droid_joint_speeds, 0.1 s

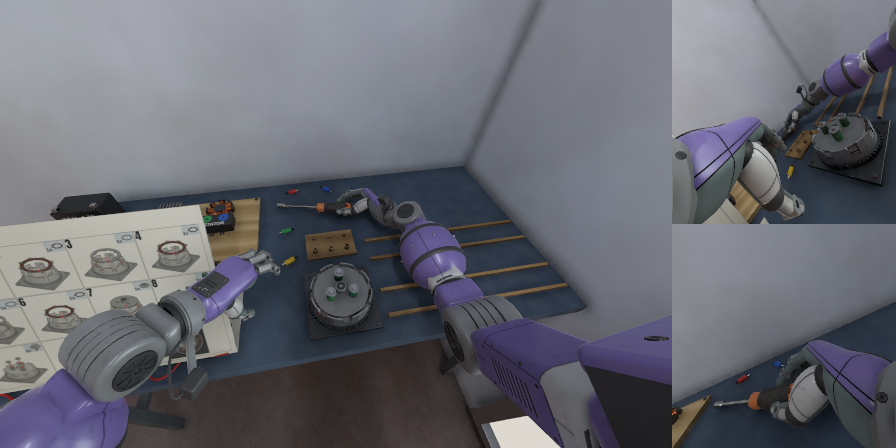R joints 44 13 -2 59 72 -36 6, 649 -170 29, 33 82 -47, 93 -37 0, 24, tips 16 28 124, 24 65 124, 7 69 125, -10 41 57. L joints 16 36 -23 136 33 -54 2, 383 59 112, 28 -26 -92, -67 63 -39, 70, tips 15 -4 125, 21 -89 125, 4 -89 125, -12 -90 122. Torso joints 488. Base. Camera 132 -20 539, 65 -17 -74, -25 -97 0

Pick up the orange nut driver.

[-0.03, 0.14, -0.11, 0.58, -0.66, -0.23, 0.93, 0.91, 0.000, 0.000, 0.000, 0.000, 0.000, 0.000, 0.000, 0.000, 0.000, 0.000, 0.000, 0.000, 0.00, 0.00, 0.00, -0.01, 0.00, 0.00, 0.00, 0.27, 0.000, 0.000, 0.000, 0.000, 0.000, 0.000, 0.000, 0.000, 0.000, 0.000, 0.000, 0.000, 0.000, 0.000, 0.000, 0.00]
